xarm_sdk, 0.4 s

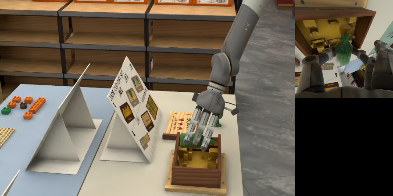R 452 256 129, 12 48 -87, -39 83 41, 45, tips 0 -35 175, 30 98 176, 0 32 178, -30 98 176. Camera -160 1518 951, 49 -76 -43, -84 -54 -1
arm.set_servo_cartesian([452.1, 255.9, 128.8, 154.8, 16.4, -162.5])
arm.set_gripper_position(249)
arm.move_thumb(0.0, -35.4, 175.3)
arm.move_index(30.3, 97.9, 175.5)
arm.move_middle(0.0, 32.5, 177.5)
arm.move_ring(-30.3, 97.9, 175.5)

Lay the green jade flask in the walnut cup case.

arm.set_servo_cartesian([454.6, 255.4, 103.7, 154.5, 17.0, -162.7])
arm.set_gripper_position(167)
arm.move_thumb(0.0, -12.8, 168.3)
arm.move_index(30.3, 97.8, 175.6)
arm.move_middle(0.0, -0.2, 165.3)
arm.move_ring(-30.3, 97.8, 175.6)
